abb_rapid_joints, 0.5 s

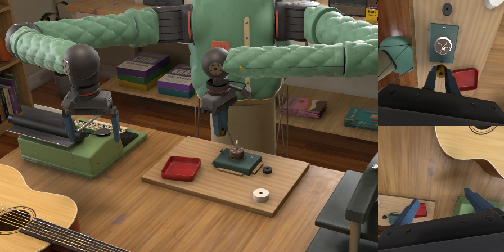R joints 103 49 -91 93 -81 99 -136, 833 -306 231, 0 0 -100, 0 -100 0, 110. L joints 97 32 -90 121 96 -90 149, 600 -5 127, 0 0 -100, 86 -50 0, 21. Torso joints 489. Camera 2103 184 949, -87 -16 -47, -15 99 -7
T_ROB_R: MoveAbsJ [103.2,48.6,-90.7,92.5,-81.2,98.5,-135.5], vmax, fine, tool0;
T_ROB_R: g_MoveTo 110.0;
T_ROB_L: MoveAbsJ [97.3,31.7,-90.4,121.1,96.4,-89.7,149.0], vmax, fine, tool0;
T_ROB_L: g_MoveTo 20.9;
Set_torso [488.7];

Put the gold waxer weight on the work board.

T_ROB_R: MoveAbsJ [103.3,48.6,-90.7,92.6,-81.2,98.6,-135.4], vmax, fine, tool0;
T_ROB_L: MoveAbsJ [92.3,27.1,-94.3,121.2,89.4,-86.3,153.9], vmax, fine, tool0;
T_ROB_L: g_MoveTo 0.0;
